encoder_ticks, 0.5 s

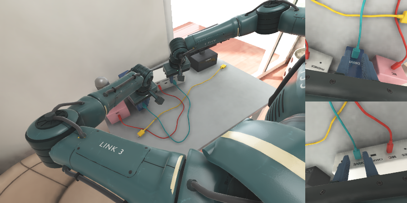R joints 86 8 -100 71 -109 75 -101, 574 -16 66, 31 -6 -95, 21 98 0, 31. L joints 91 40 -107 98 69 -66 70, 536 187 65, 33 3 -94, -9 100 1, 26. Torso joints 333. Base. Camera 74 303 561, 65 -22 -73, -49 -85 -18
3024,2144,914,2854,810,2898,901,31,3080,2503,832,3165,2837,1293,2841,26,333,0,0,2048

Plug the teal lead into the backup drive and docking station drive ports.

3055,2293,908,3032,801,2977,1113,35,3092,2519,841,3218,2820,1198,3061,29,334,0,0,2048
